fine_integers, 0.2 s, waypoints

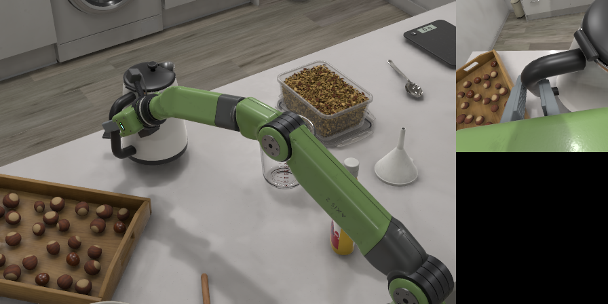R 743 126 162, 79 24 -57, 25 -97 -5, 22. Camera -441 752 1141, 61 -49 -63, -63 -78 -1
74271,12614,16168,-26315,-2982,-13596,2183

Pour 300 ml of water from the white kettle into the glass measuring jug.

74163,12273,16498,-26510,-3231,-13727,0
